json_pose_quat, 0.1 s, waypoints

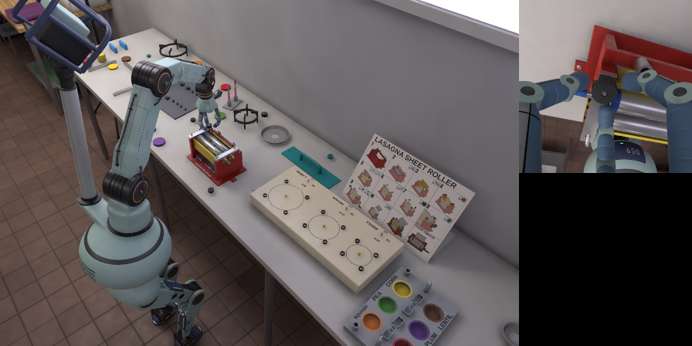R 478 169 149, 1 0 -100, -34 -94 0, 38, tips 0 -27 146, 23 14 146, -23 14 146. Base. Camera -414 -1021 1250, 52 51 -69, 70 -71 0
{"arm": {"position": [0.478, 0.169, 0.149], "rotation": [0.001, -0.985, 0.175, -0.003], "gripper": 0.038, "thumb": [0.000, -0.027, 0.146], "index": [0.023, 0.014, 0.146], "middle": [-0.023, 0.014, 0.146]}, "base": [0.000, 0.000, 0.000]}

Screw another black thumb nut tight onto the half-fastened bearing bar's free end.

{"arm": {"position": [0.478, 0.169, 0.174], "gripper": 0.042, "thumb": [0.000, -0.029, 0.146], "index": [0.025, 0.015, 0.146], "middle": [-0.025, 0.015, 0.146]}}
